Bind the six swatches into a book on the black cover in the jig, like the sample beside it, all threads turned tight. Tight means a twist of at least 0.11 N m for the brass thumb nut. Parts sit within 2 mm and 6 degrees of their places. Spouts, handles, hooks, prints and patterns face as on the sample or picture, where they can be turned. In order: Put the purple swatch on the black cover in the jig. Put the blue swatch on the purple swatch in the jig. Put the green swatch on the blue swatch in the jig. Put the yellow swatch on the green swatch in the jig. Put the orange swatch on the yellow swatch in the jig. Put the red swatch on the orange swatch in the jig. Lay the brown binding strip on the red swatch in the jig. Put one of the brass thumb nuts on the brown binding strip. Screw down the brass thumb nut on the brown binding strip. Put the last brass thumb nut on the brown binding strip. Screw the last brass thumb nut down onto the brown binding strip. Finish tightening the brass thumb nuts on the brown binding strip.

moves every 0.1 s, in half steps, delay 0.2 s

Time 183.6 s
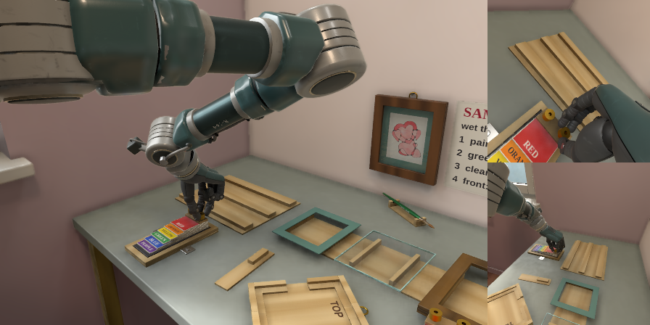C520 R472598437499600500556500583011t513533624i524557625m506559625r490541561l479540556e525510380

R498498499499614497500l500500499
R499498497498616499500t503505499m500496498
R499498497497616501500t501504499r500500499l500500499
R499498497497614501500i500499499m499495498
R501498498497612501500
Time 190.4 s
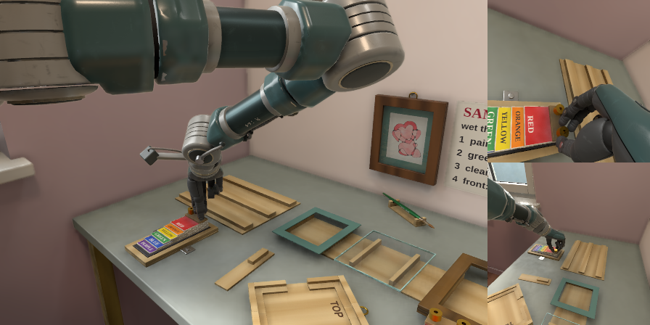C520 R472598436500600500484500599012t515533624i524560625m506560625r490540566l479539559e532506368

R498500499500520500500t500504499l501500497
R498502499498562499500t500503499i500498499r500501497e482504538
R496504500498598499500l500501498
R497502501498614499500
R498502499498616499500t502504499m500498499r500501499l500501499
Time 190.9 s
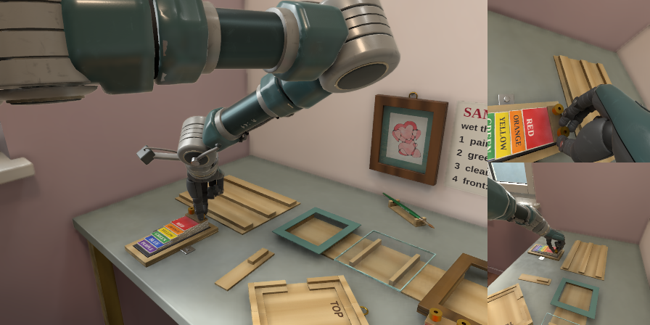C520 R472598436500600500501500600010t515534624i523560625m506560625r490540563l479539557e531506371

R500500500498618499500t504505499m500497499r500501498l500500499
R498500499499618497500e435524573
R498498499499616497500l500500499
R498498499498616499500
R501498498497618501500
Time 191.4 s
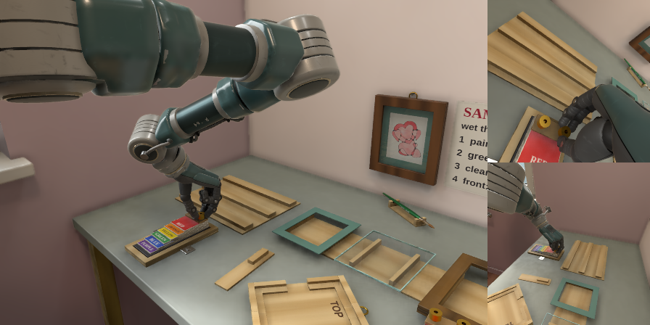C520 R473598437499600500585501553010t514534624i523559624m506560625r490542560l478540555e517513390

R499498497497618501500
R499498497496616498500
R501498498498614499500
R501498498498614499500t501504499
R499498497499614502500
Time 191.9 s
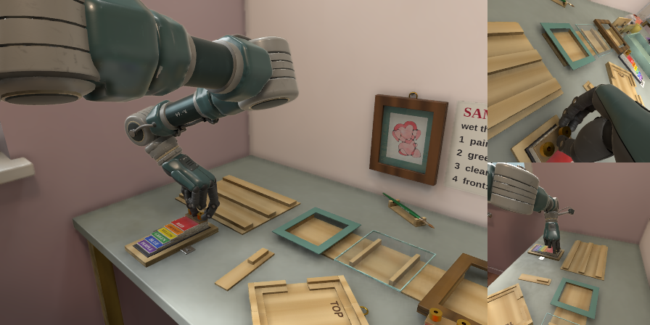C520 R473598437500600500590500456010t515534624i523558624m506560625r490542559l478540554e506519399

R499498497499616502500
R502496496500596500500t502503499
R500496496500552500500m500497499
R499498497500516500500l501500500
Rr500500501
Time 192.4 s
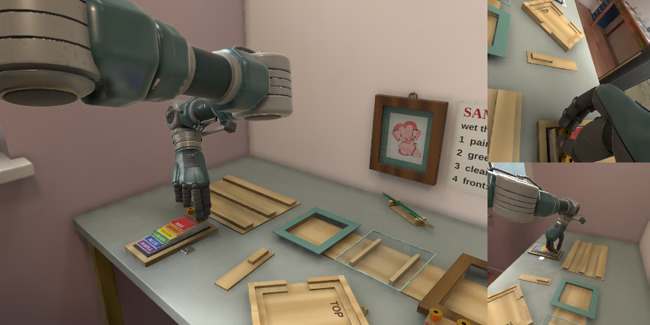C520 R474598437500600500514500401010t515534624i523558624m506561625r490542559l478540554e506524397

hold
Rt501503499m500498499
R499496497t500501500m500499500
Rt500499500i500501500m500501500r500500499
Rt500499500m500501500
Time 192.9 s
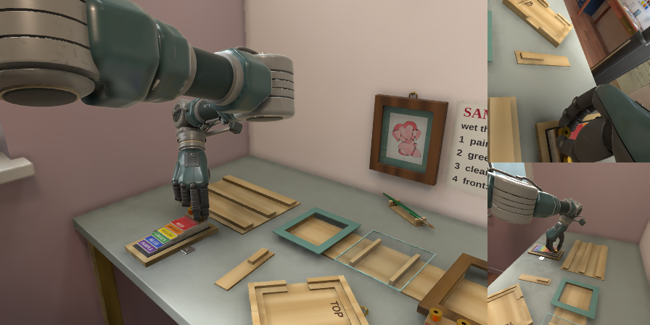C520 R474598437500600500507500400011t516534624i523558624m507561625r490542560l479540554e506524397

Rt500498500i500502500m500502500
Rt500498500i500503500m500502500
Rt500498500i500502500m500503500r500500501l500500501
Rt500498500i500503501r500499503l500500502
Rm500501500r500498503l500499504
Ri500502501r500498503l500499504
R499496497r500500502
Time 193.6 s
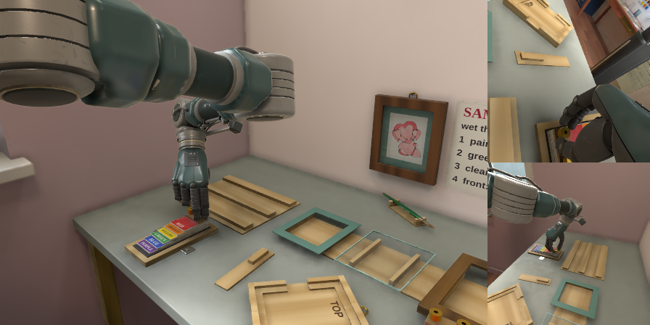C520 R474598437500600500508500400018t515531624i523562625m507565626r490541561l479540555e506524397

R497492496i500501500r500500502
R496486498r500500502
R498476499r500500502l501500501
R499468497t500499500
R499474497
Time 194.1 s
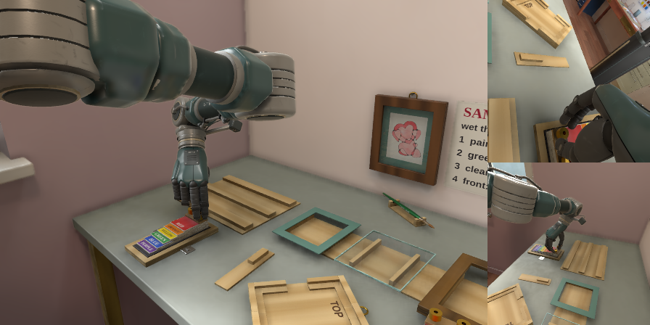C520 R474597437500600500508500400020t515530624i523564625m507565626r490540565l478539559e507523397

hold
hold
hold
Ri500502501
Rt500492502i500511502m499494496
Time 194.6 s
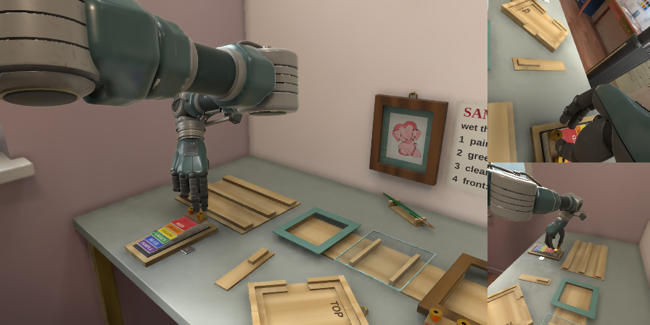C520 R474592437500600500507500400021t515529624i523564625m507565626r490540566l479539560e508522396

Rt499477502i497526502m498481478
Rt500466500i496534499m499481463
Rt500468497i495529496m499488461
Rt501479497m501497473
Ri495506498
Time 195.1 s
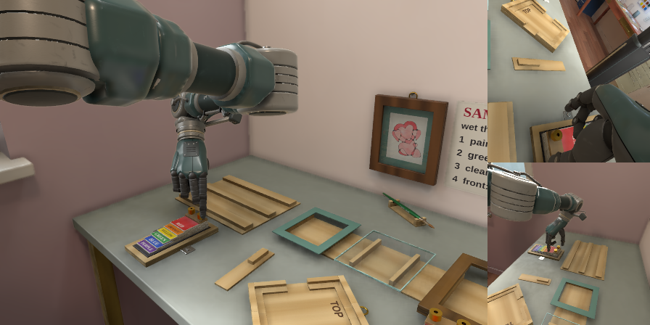C520 R474593437500600500507500400053t515502626i521595627m505545595r490540566l479539560e508522396

Rt500497499i497502499m501499494
Rm500500497
Rm500500498
hold
hold
R499500497500470500500t500511502i499488502e491492509
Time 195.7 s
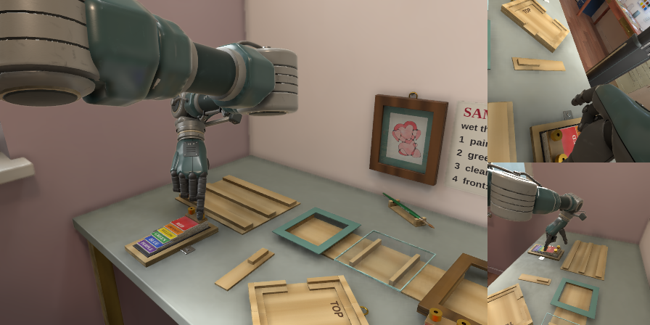C520 R474593437500600500508500400072t515488623i516605624m506544574r490540566l479539560e508522396

R497500496502442501500t500516502i499483502e486476520
R495500497503426499500t500515501i500484501
R497500496501426498500t500511500i500488500e490468515
R499502497501426498500t500510500i500489500
R499500497500426500500t500513500i500488500
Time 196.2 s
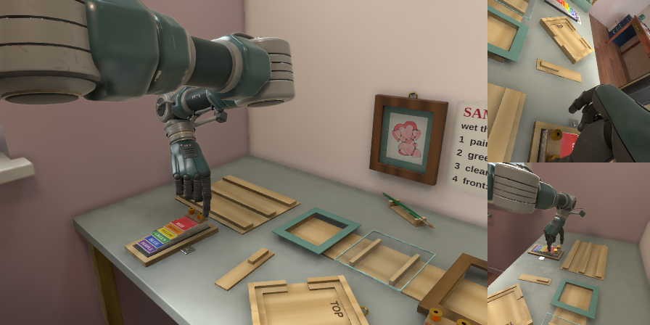C520 R473593437500600500545500411047t515504625i515588625m506544574r490540566l479539560e506518399

R497500496500426500500t500511500i500488500
R499500497501428498500t500509500i500488500
R499500497503428499500t500509500i500495500e512482495
R499502497503428499500t500509500i500494500
R497500496500426500500t501504499i501493499
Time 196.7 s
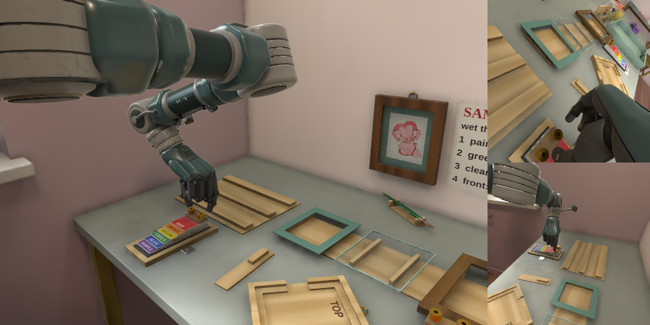C520 R473593437500600500590500456023t515519625i515570626m506543574r490540566l479539560e506514400

R496502498500426500500t502517495i503478494m500500498r500501498l500500498
R498500499502426501500t500503499i500497499m501500500r499500500l500500499
R499500497503428499500t501514497i501490497m500500498r500500499l500500499
R499500497503428499500t499494502i498511503m500500501r500500501l500500501
R499502497500432500500
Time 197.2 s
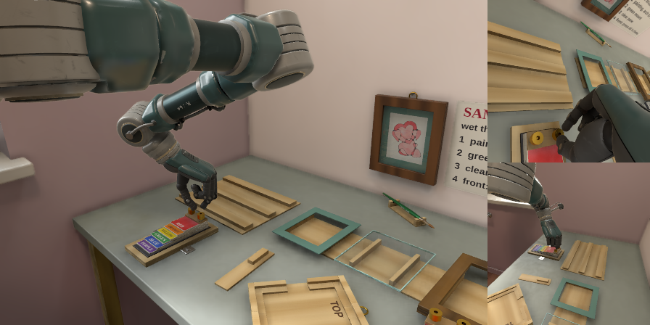C520 R473594437500600500598500519003t516533622i517557623m507543573r490540565l479539559e511510396

R499500497500454500500
hold
hold
Ri500501500
hold
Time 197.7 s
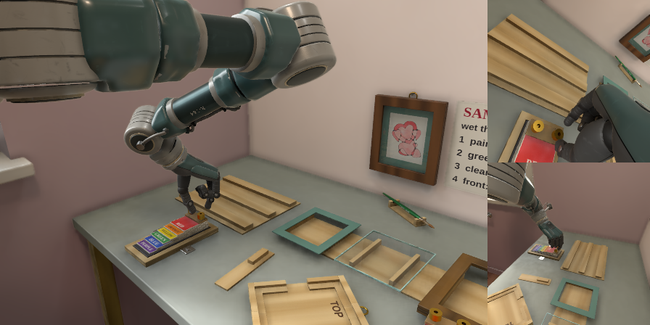C520 R473594437500600500583500556012t515528624i515565625m506544574r490540566l479539560e517508390

R499504497
R497514496
R496520498t500504500i500496500
R498518499
R498510499t500504500i500496500
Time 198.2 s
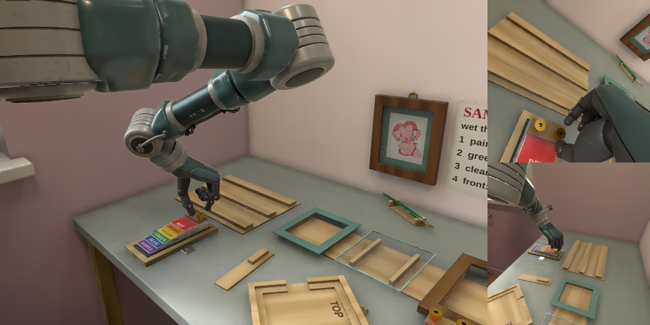C520 R473596437500600500583500555012t515527624i515566625m506544574r490540566l479539560e517508391

R499504497t500504500i500495500
hold
Rt500504500i500500499
R499500497t501508498i502491497m500500499r500500499l500500499
Rt501518494i503481493m500500497r500500497l500500497
R499500497500520500500t503525490i505474489l501500497
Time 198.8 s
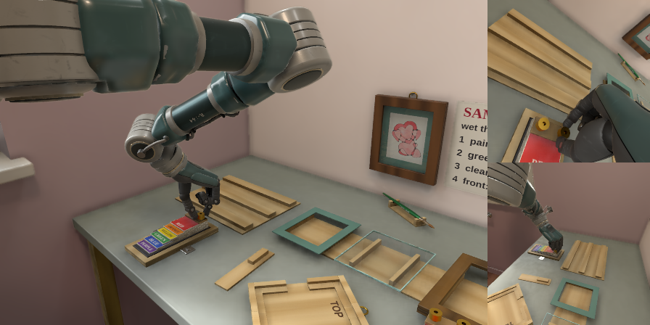C520 R473598437500600500583500555005t515533625i515561625m506544574r490540566l479539560e516510391

R498500499500552500500t503524490m500500497r500500497
R498500499500580500500t504526489i505475489m500500497r500500497l501501498
R499500497498594499500m500500497l501501498
R500498496498598499500t507526489m500500497r500500497l500500498
R498500495497594501500m500500497l500500498
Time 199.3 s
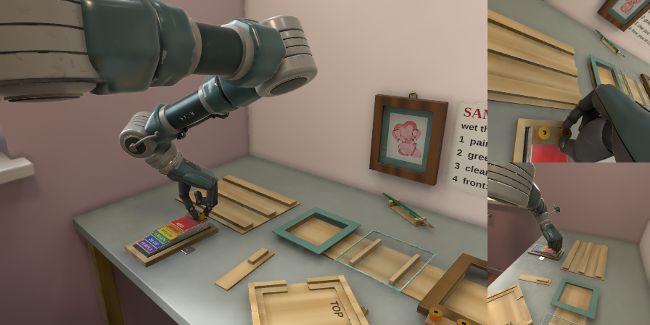C520 R473598437500600501598500519001t513535624i516558625m507544570r490540561l479540556e512512395

R496500494497588501500t508524490m500500497r500501497l500500498
R495500493499584502500
R495498493500578500500t509524490m500500497r500501498l500501498
R495500493499570502500
R494500495499562502500m500501498r499501498
